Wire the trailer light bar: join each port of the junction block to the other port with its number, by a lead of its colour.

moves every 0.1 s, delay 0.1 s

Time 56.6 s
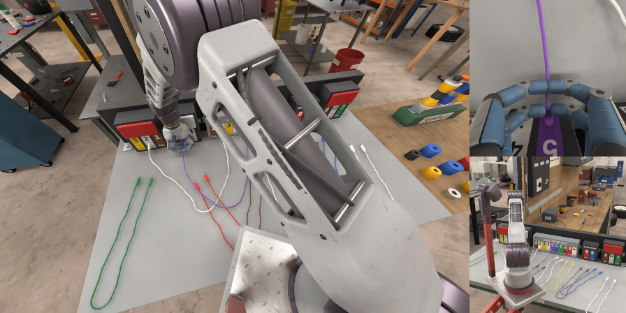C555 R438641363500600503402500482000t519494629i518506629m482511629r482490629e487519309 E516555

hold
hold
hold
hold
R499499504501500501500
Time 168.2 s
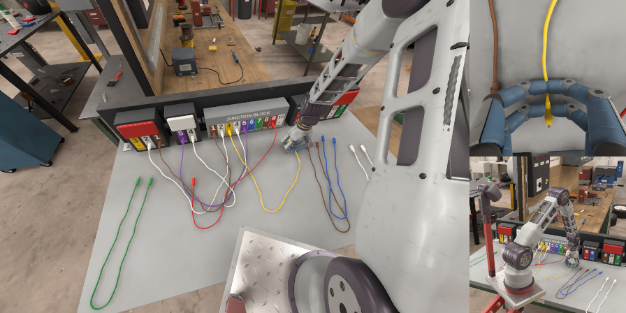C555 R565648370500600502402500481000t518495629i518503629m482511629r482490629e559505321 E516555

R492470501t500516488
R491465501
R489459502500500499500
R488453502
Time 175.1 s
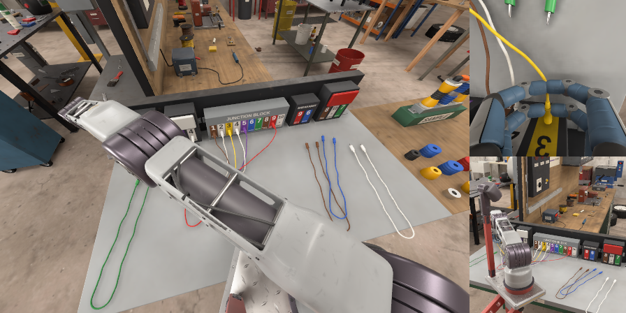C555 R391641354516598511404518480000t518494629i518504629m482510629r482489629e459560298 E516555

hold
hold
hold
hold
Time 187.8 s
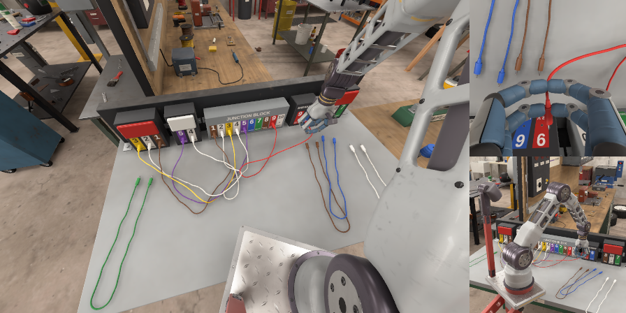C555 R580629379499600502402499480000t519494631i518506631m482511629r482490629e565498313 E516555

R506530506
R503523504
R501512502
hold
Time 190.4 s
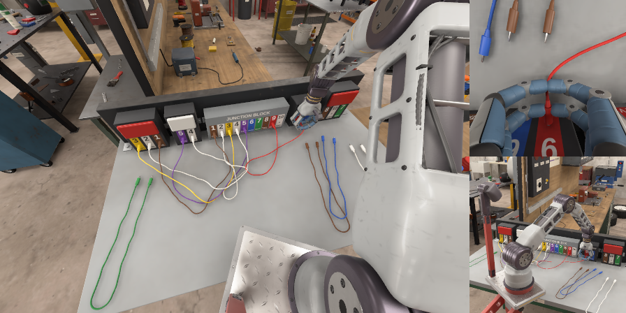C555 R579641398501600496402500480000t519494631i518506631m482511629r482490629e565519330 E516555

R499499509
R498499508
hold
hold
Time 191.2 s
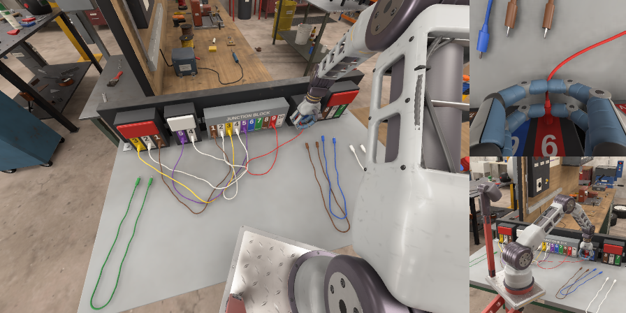C555 R579641399500600498402500480000t519494631i518506631m482510629r482490629e565518330 E516555

hold
R500500499
hold
hold
Rt500516486i500474478m500477484r500524483
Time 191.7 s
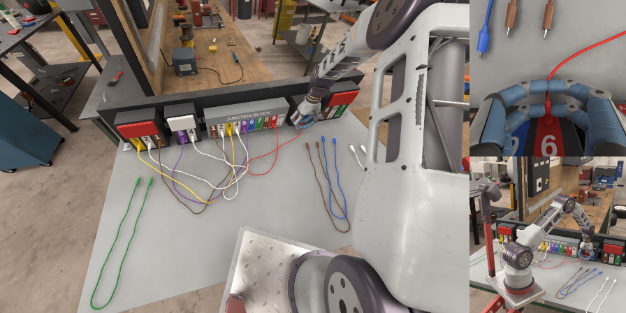C555 R579641399500600497402500480000t519494631i518506631m482510629r482490629e566518330 E516555

R500500500t500505493i500488489m500488492r500512492
R500499500t500492499i500506498m500503500r500497500
R500498500t500488500i500513500m500509502r500492501
R500495499t500487501i500516501m500509501r500491501
R500493498t500492501m500507501
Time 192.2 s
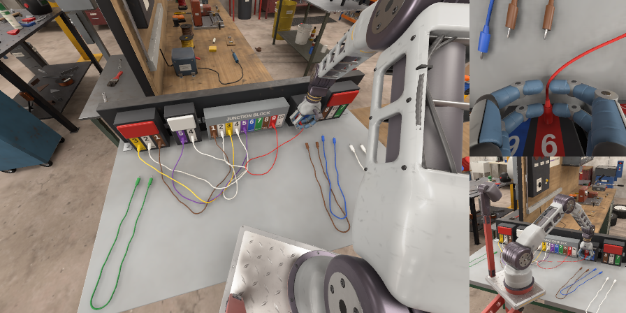C555 R579640399500600497402500480017t519482630i518516630m482517630r482483630e565518329 E516555

R501490497t500498500i500504500m500503500r500497500
R502488495m500500501
R502485490501501500500i500499500m500499500r500501500
R503486485501503500500
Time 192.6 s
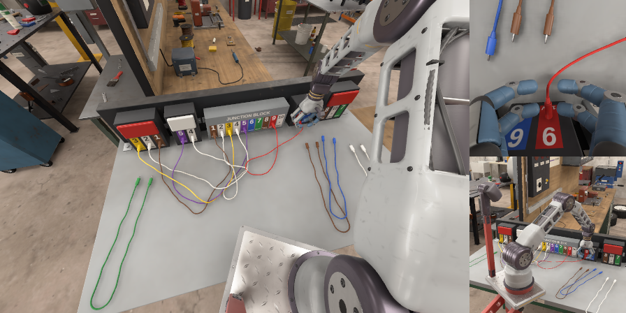C555 R579635397500600498402500480024t519480630i518520630m482520631r482480630e565513327 E516555

R504490478501506500500
R506495473501510500500
R506499469502512500500
R506503468502513500500
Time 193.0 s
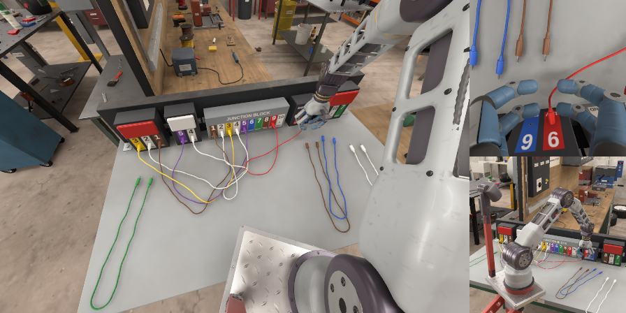C555 R581633388500600500400500490023t519480630i518520630m482519630r482481630e566507322 E516555

R505505472502511500500
R505505478501509500500
R502503488501505500500
R501501496500502500500
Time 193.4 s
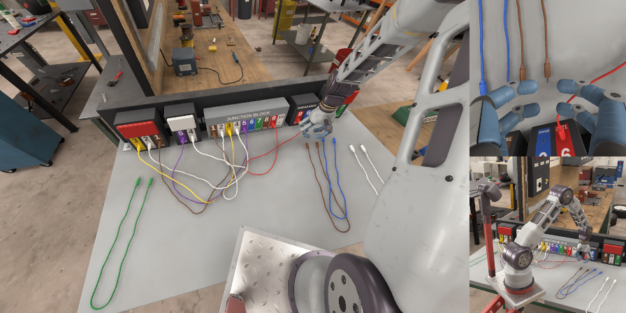C555 R583635377500600503400500505023t519480630i518520630m482519630r482481630e568501316 E516555

hold
hold
hold
R499505492
R498511484500499500500
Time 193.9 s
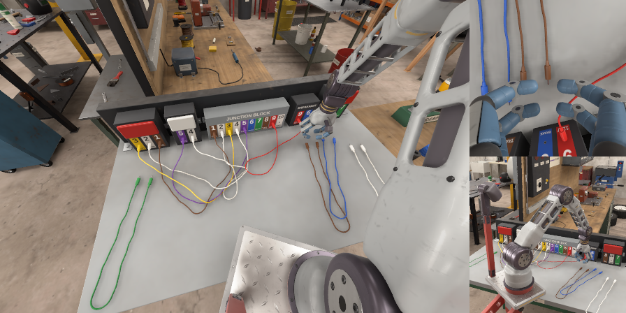C555 R584635377500600502400500505023t519480630i518520630m482519630r482481630e568502316 E516555

R497514479
R497515480500499500500
R498516483500499500500
R499518487
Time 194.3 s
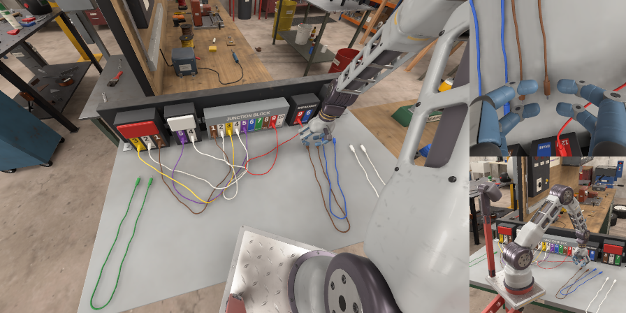C555 R582641369500600502400500504023t519480630i518520630m482519630r482481630e569502316 E516555

R499518493500499500500
R499516497
R500514499
R500512499
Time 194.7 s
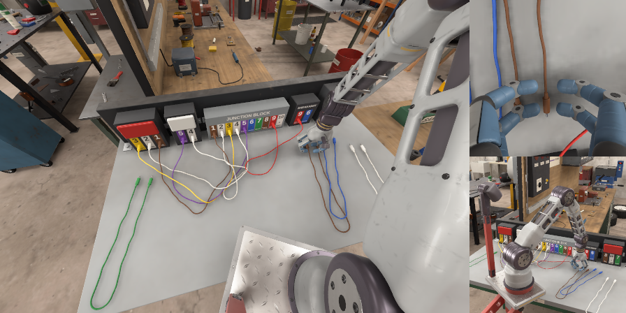C555 R582648367500600502400500503023t519480630i518520630m482519630r482481630e570505319 E516555

R500509500
R500506500
hold
R500501500
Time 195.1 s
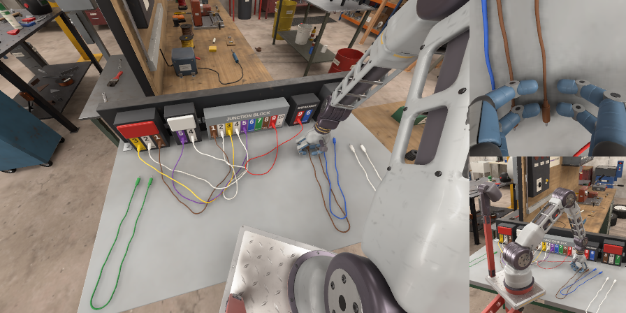C555 R582651367500600502400500503023t519480630i518520630m482519630r482481630e570507320 E516555

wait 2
Rt500503500i500497500m500497500r500503500
Rt500504500i500496500m500495500r500505500
hold
Rt500503500i500496500m500495500r500505500
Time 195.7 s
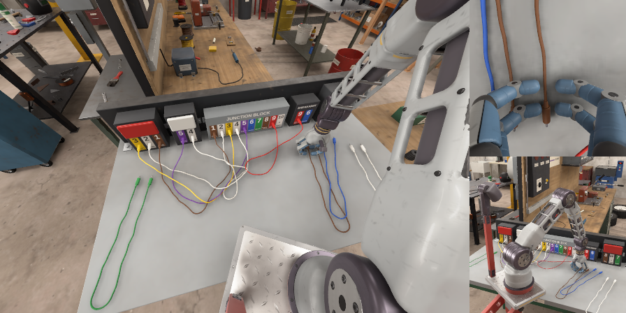C555 R582651367500600502400500503017t519484630i518517630m482515630r482485630e570507320 E516555

Rt500503500i500496500m500495500r500505500
Rt500503501i500496501m500495500r500505500
Rt500503501i500496501m500501500r500499500
Rt500504501i500496501m500501500r500499500
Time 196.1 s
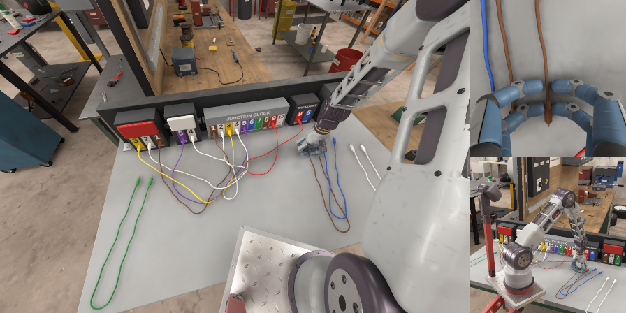C555 R582651367500600502400500503009t519487631i518512631m482513631r482487631e570507320 E516555

Rt500504500i500495500
Rt500504500i500495500
Rt500504500i500495500
Rt500504500i500495500
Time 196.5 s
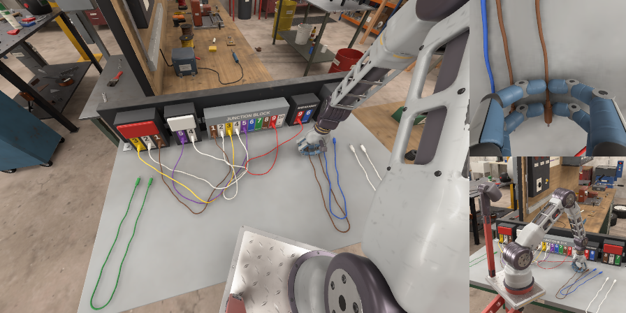C555 R582651367500600502400500503000t519492631i518508631m482514631r482486631e570507320 E516555

Rt500504500i500494500
Rt500500499i500498499m500499499r500501499
Rt500507494i500487491m500487493r500513493
Rt500515488i500478482m500477485r500523485
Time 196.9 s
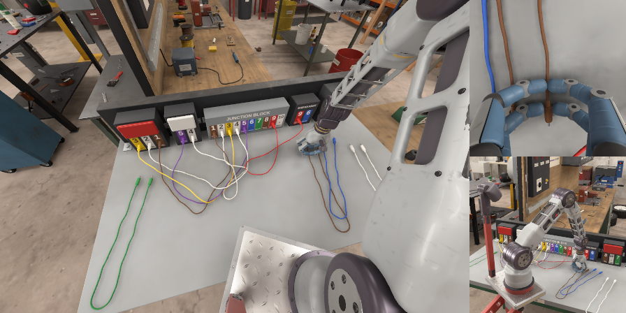C555 R582651367500600502400500503000t519492631i518507632m482513630r482487631e570507320 E516555

Rt500519485i500472476m500473479r500527479
Rm500474480r500526480
R500497500
R499492500i500473478
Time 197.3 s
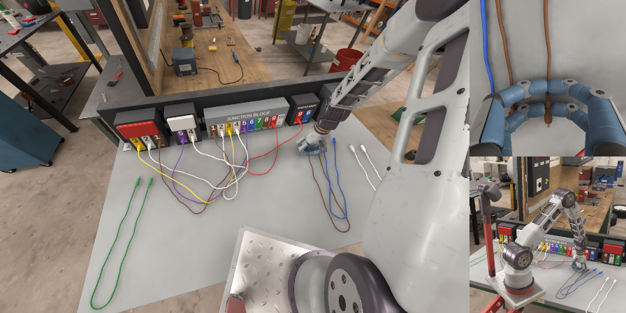C555 R582651367500600502400500503000t519494630i518506630m482510629r482489629e570507320 E516555

R497484500
R495478500500499500500
R492471500500498498500
R488467500500497495500
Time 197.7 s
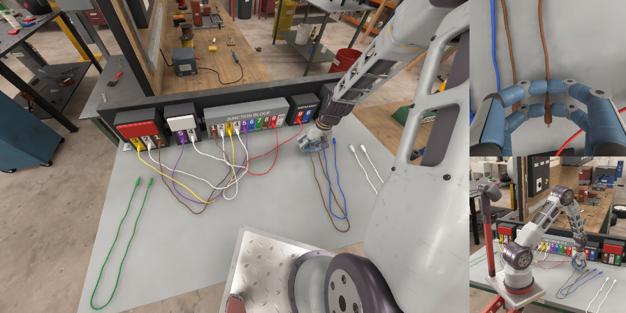C555 R580642367501600503400501502000t519494630i518506630m482510629r482489629e567501316 E516555

R478465500500495492500
R468466502501494491500
R457473503501493490500
R448484505501493489500
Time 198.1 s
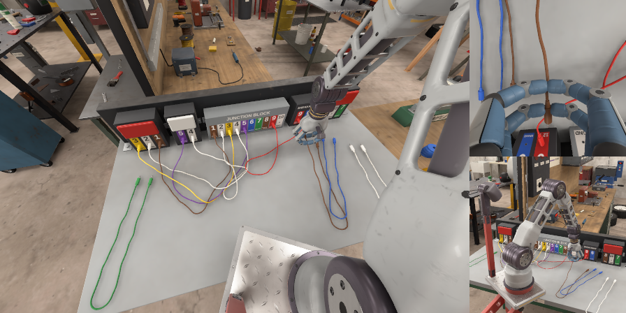C555 R569629367513599505401513494000t519494630i518506630m482510629r482489629e555492309 E516555

R444498507500493489500
R445508507500493490500
R453518508501494491500
R464525507501495492500
